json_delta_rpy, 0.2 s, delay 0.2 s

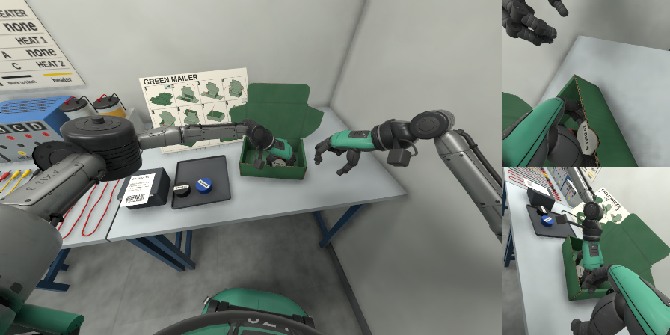R 488 -165 144, 5 8 -100, 53 84 10, 50, tips 15 15 124, 24 80 125, 6 79 125, -10 40 67, -22 39 59. L 584 -27 26, 26 5 -96, -14 99 1, 51, tips 15 -12 124, 24 -78 126, 7 -78 126, -10 -42 56, -22 -42 51. Base. Head 8 42. Camera 129 11 509, 66 10 -75, 14 -99 -2

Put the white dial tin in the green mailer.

{"left": {"grip": 0.67, "thumb": {"thumb_x": 0.0, "thumb_y": 6.8, "thumb_z": 0.0}, "index": {"index_x": 0.0, "index_y": -8.0, "index_z": 0.0}, "middle": {"middle_x": 0.0, "middle_y": -8.0, "middle_z": 0.0}, "ring": {"ring_x": 0.1, "ring_y": 0.8, "ring_z": 2.1}}}
